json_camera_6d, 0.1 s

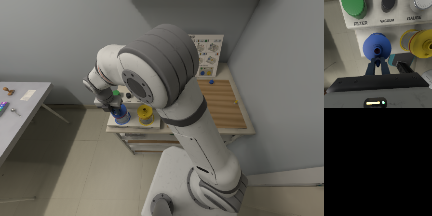R -247 23 654, 1 54 84, 100 3 -3, 15. Base. Head 20 57. Camera 718, 0 -54 -84
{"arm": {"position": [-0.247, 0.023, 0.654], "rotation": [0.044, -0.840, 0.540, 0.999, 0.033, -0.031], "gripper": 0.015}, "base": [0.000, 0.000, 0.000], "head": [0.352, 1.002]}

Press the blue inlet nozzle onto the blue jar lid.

{"arm": {"position": [-0.248, 0.026, 0.658], "rotation": [0.044, -0.840, 0.541, 0.999, 0.033, -0.031], "gripper": 0.000}, "base": [0.000, 0.000, 0.000], "head": [0.352, 1.002]}
